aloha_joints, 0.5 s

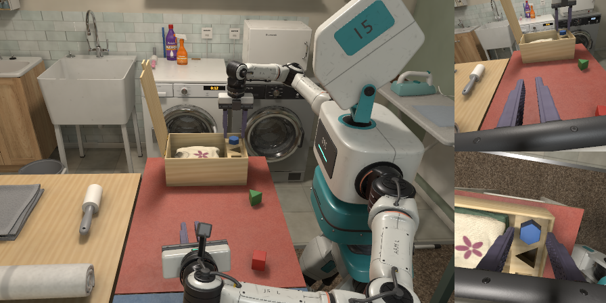R joints 114 71 -97 110 -77 102 -54, 396 -355 133, 0 0 -100, -100 -7 0, 58. L joints 85 71 -82 78 -21 74 -82, 512 268 204, 17 -94 -31, -98 -17 0, 20. Torso joints 316. Base. Camera 446 893 773, -2 -87 -50, -100 0 3
[1.481, 1.241, -1.438, 1.369, -0.375, 1.298, -1.436, 0.15, 1.984, 1.242, -1.689, 1.928, -1.350, 1.782, -0.937, 0.46, 0.316, 0.000, 0.000, 0.000]

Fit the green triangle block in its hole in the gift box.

[1.481, 1.240, -1.438, 1.369, -0.375, 1.298, -1.436, 0.15, 2.039, 1.217, -1.695, 1.908, -1.310, 1.816, -0.902, 0.46, 0.316, 0.000, 0.000, 0.000]
